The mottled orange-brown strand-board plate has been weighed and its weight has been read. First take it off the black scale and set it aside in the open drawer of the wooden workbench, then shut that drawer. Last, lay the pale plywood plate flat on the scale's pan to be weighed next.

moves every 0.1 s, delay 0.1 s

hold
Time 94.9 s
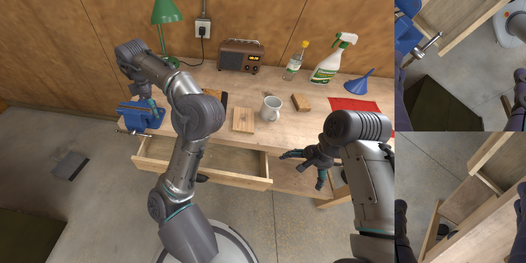C555 R563600290500600501443499582083t500450596i508549597m492549597e554573237 L462599343500600500556500417083t500550596i508451597m492451597e500565303

Lt500502499i500498499m500498499
Lt500509496i500491496m500491496
Lt500517489i500483489m500483489
Lt500520485i500480485m500480485
Lt500515486i500484486m500484486
hold
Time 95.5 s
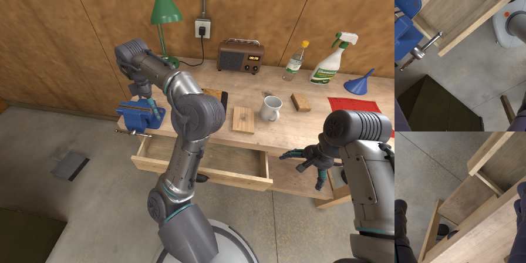C555 R563600290500600501443499582083t500450596i508549597m492549597e554573237 L462599343500600500556500417083t500564587i508437589m492437589e500565303

hold
hold
L502501499
L510507498501497499500
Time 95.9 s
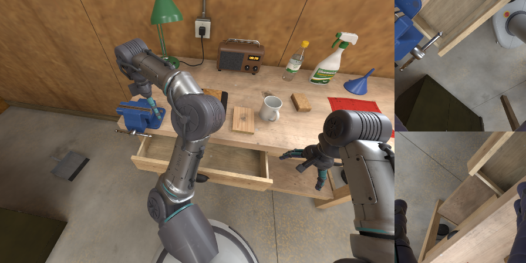C555 R563600290500600501443499582083t500450596i508549597m492549597e554573237 L462599343500600500556500417083t500569582i508427580m492427580e500565303

L521513497501494498500
L530519495501491498500
L536524495502489498500
L541527494503488497500
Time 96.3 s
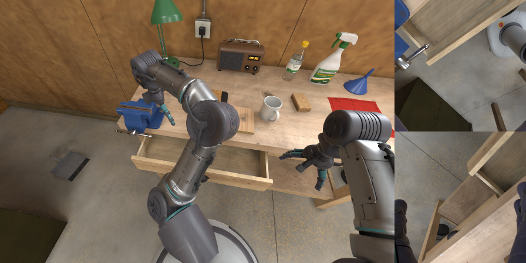C555 R563600290500600501443499582083t500450596i508549597m492549597e554573237 L472606341502600502565500424083t500569582i508427579m492427579e507567301

L544528493503488497500e536520484
L545529493503488497500
L543528493503488497500
L532521494503490498500
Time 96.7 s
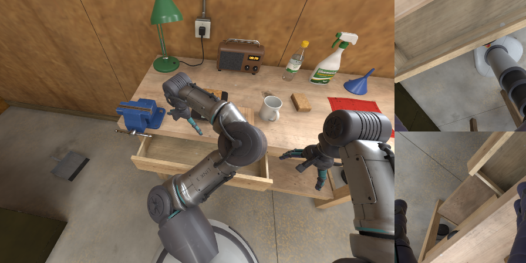C555 R563600290500600501443499582083t500450596i508549597m492549597e554573237 L491618338506600507578500437083t500569582i508427579m492427579e522575294

L522514496502493498500
L516512497500494498500e501497488
L516511498500495499500e481471480
L518510498502496499500e477469479
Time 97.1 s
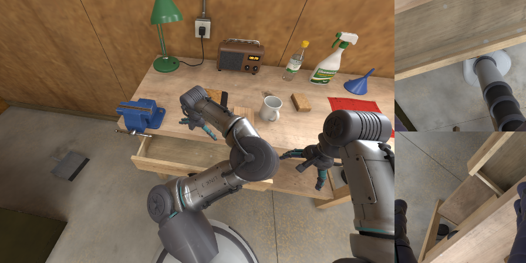C555 R563600290500600501443499582083t500450596i508549597m492549597e554573237 L501625337507599510584499446083t500569582i508427579m492427579e528579287

L526515496504494499500e482479482
L537524494503490499500e488487486
L544528493504488498500e494494491
L545529493504487498500e501501496
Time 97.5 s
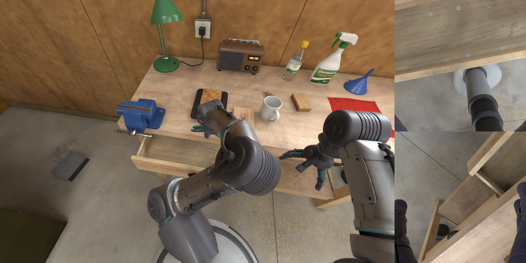C555 R563600290500600501443499582083t500450596i508549597m492549597e554573237 L514634335507599515590500457083t500569582i508427579m492427579e520569279

L545529493504487498500e507506500
L545530493504487498500e511510503
L539534494503488499500e513513508
L531538495503491499500e514517514
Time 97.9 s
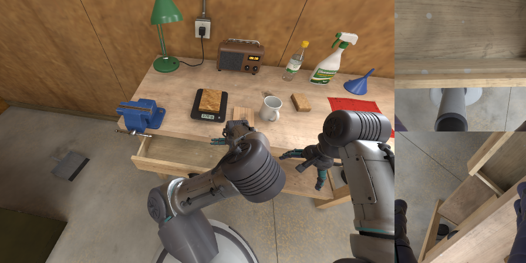C555 R563600290500600501443499582083t500450596i508549597m492549597e554573237 L534647332506597523597500475083t500569582i508427579m492427579e523571278

L521542496502494499500e514519518
L510545497501497499500
L503546499
L500546499
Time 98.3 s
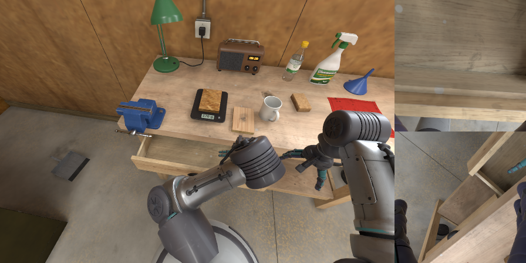C555 R563600290500600501443499582083t500450596i508549597m492549597e554573237 L542666331505597525598500482083t500569582i508427579m492427579e529580286

L499545497
L499542494
L497530484
L495514474
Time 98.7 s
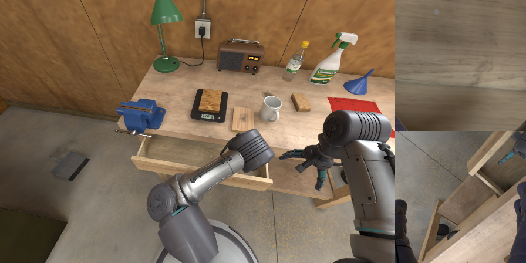C555 R563600290500600501443499582083t500450596i508549597m492549597e554573237 L541685329505597525598500482083t500569582i508427579m492427579e531591298

L494504468
L494501465
L493500463
L493501465501499500500e503499492
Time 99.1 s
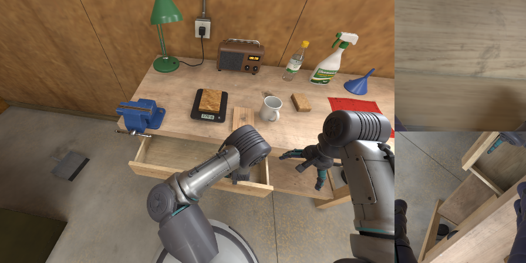C555 R563600290500600501443499582083t500450596i508549597m492549597e554573237 L539687316505597525598500481083t500569582i508427579m492427579e530591301

L495501471e505501490
L496500477
L497500486
hold
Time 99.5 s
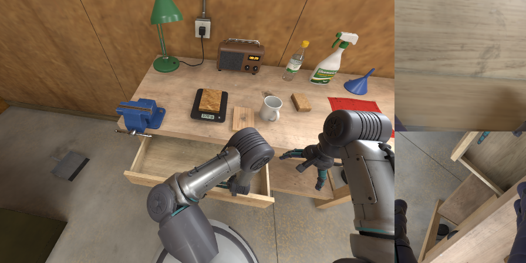C555 R563600290500600501443499582083t500450596i508549597m492549597e554573237 L537687305505597525598500481083t500569582i508427579m492427579e531590298

hold
L501491506t500502498i500501501m500501501
L503480515t500495504i500504504m500504504
L503468518502499500500i500505505m500505505
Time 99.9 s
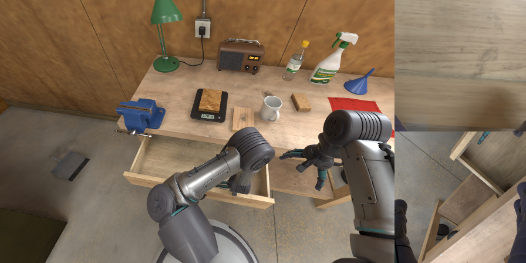C555 R563600290500600501443499582083t500450596i508549597m492549597e554573237 L538684307505597525598500482083t500570582i508428581m492428581e530589298

L503461517503499499500t500496504i500505504m500505504
L502461511503499499500i500505504m500505504
L502465505503500499500t500501499i500503502m500503502e494482457
L502467503503500499500t500494504i500504504m500504504e488482472
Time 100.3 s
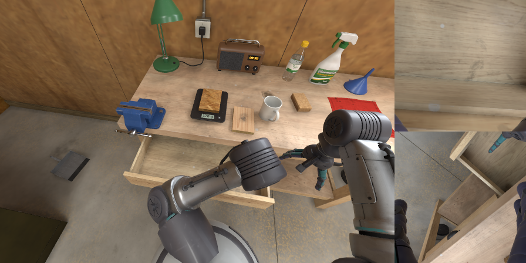C555 R563600290500600501443499582083t500450596i508549597m492549597e554573237 L539668313505596529598500483083t500565586i508434586m492434586e528577283

L500461506504500500500t500501499i500502501m500502501e480478481
L498454510505500500500t500498502i500503502m500503502e474476481
L495454518506500499500t500489507i500510506m500510506e473479488
L493458526507500499500t500501500i500499499m500499499e476483497
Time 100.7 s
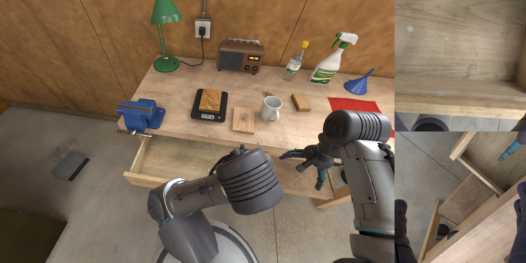C555 R563600290500600501443499582083t500450596i508549597m492549597e554573237 L538650317506594535598500482083t500564587i508437588m492437588e519568273

L491466535508500499500t500503498e483488507
L488475542509500499500
L486482546509500498500
L485486547508500498500
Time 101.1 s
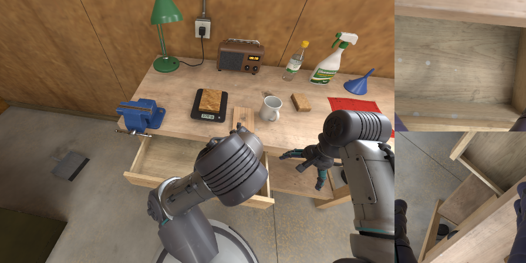C555 R563600290500600501443499582083t500450596i508549597m492549597e554573237 L534637333508588546598500482083t500564587i508436588m492436588e512563275

L485487548508501499500
L485488548509501499500
L485488548509500498500
L485487547509500498500
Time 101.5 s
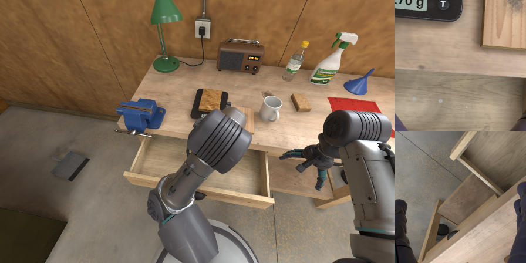C555 R563600290500600501443499582083t500450596i508549597m492549597e554573237 L527631354511582556598500482083t500565586i508436587m492436587e508562287

L485487547509500499500
L485487548509500499500
L485488547508500499500
L486488545508500498500
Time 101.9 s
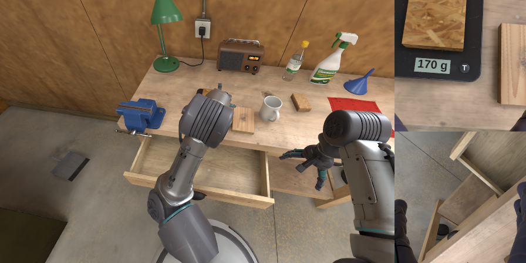C555 R563600290500600501443499582083t500450596i508549597m492549597e554573237 L521626376512574566598500482083t500565586i508436587m492436587e504564300

L487489541507500498500
L489491535506500499500
L491492528505500499500
L493494521504500499500
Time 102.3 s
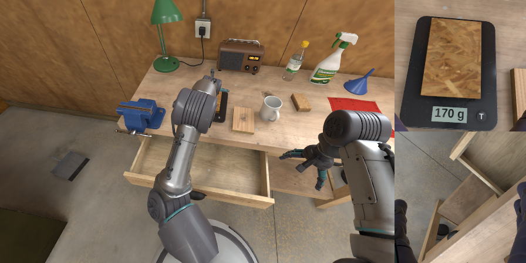C555 R563600290500600501443499582083t500450596i508549597m492549597e554573237 L516621393514567573598500482083t500565586i508436587m492436587e498569311

L496496512503500500500
hold
hold
hold
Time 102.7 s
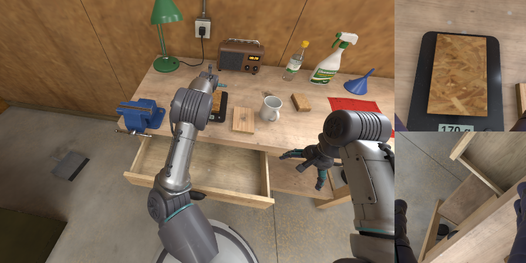C555 R563600290500600501443499582083t500450596i508549597m492549597e554573237 L514620397514564575598500482083t500565586i508436587m492436587e496572315

hold
L501507500495500500500
L501515500490500501500
L501521501486500503500
L502524500484500503500
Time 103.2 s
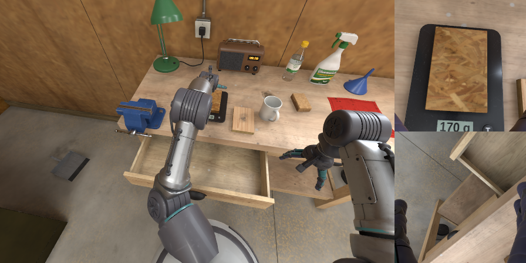C555 R563600290500600501443499582083t500450596i508549597m492549597e554573237 L514623397513570570598500482083t500565586i508436587m492436587e496574317

L502526500483500503500
L502527501483500503500
L501526501484500503500
L501526500485500503500
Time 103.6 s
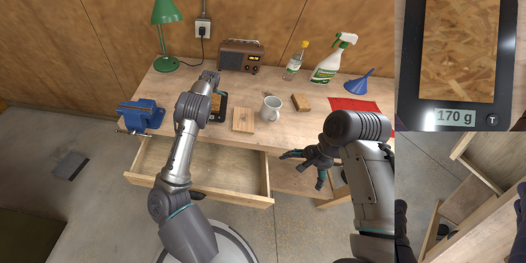C555 R563600290500600501443499582083t500450596i508549597m492549597e554573237 L515635397509586551598500482083t500565586i508436587m492436587e497583324

L500526499489500502500
L500526500493500501500
L500521500
L500515500
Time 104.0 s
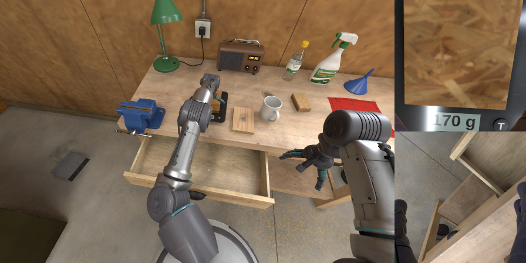C555 R563600290500600501443499582083t500450596i508549597m492549597e554573237 L515647397507593535598500482083t500565586i508436587m492436587e498596330

L500508499
hold
hold
hold
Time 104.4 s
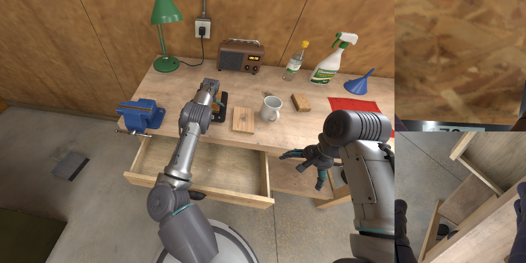C555 R563600290500600501443499582083t500450596i508549597m492549597e554573237 L515651397507594535598500482083t500565586i508436587m492436587e499598330

hold
Li500501501m500501501
Lt500497502i500505503m500505503
Lt500493505i500508506m500508506
Lt500490507i500510507m500510507
Lt500496503i500505503m500505503
Lt500496503i500505503m500501501
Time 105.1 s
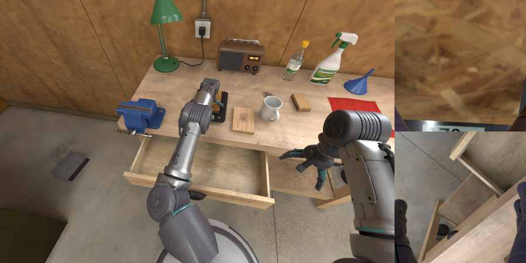C555 R563600290500600501443499582083t500450596i508549597m492549597e554573237 L515651397507594535598500482083t500559590i508442592m492442592e499598330

Lt500496502i500505502m500505502
Lt500488505i500510504m500510504
Lt500481507i500516506m500517507
Lt500480506i500518506m500517506
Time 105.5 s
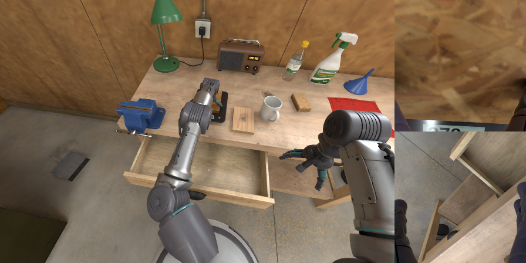C555 R563600290500600501443499582083t500450596i508549597m492549597e554573237 L515651397507594535598500482083t500556593i508445594m492444593e499598330

L499500500t500481506
L494499497
L489499492499500500500
L486499484
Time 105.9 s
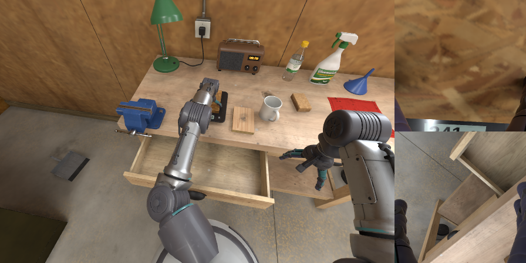C555 R563600290500600501443499582083t500450596i508549597m492549597e554573237 L514651397507594535598500482083t500555593i508447594m492446593e498596330

L486499478499500500500
L489499478t500482506i500516505m500514505
L493500481t500484506i500514505m500512505e493482492
L497500489t500485506i500513505m500511505e495490495
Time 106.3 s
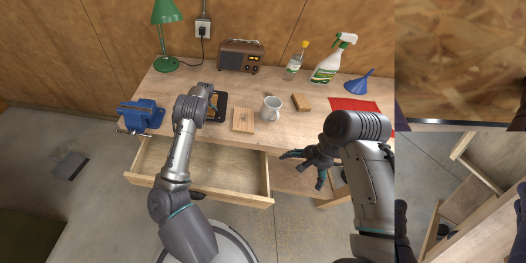C555 R563600290500600501443499582083t500450596i508549597m492549597e554573237 L509650389507594533598500481083t500555593i508447594m492446593e495585326

L499499496499500500500t500487505i500512504m500510504
Lt500488505i500510504m500509504
Lt500490504i500509503m500508503
Lt500492504i500506503m500505503
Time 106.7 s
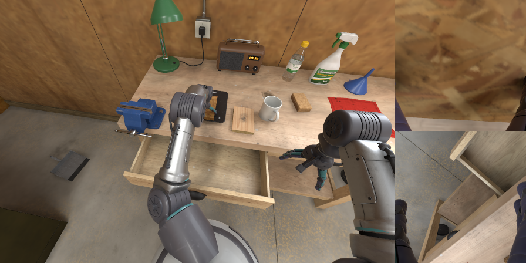C555 R563600290500600501443499582083t500450596i508549597m492549597e554573237 L508650386506594533598500481083t500555593i508447594m492445593e493583325

Lt500497501i500502501m500502501
Lt500500499i500499500m500500501
Lt500501500m500500499
Lt500501500i500499500
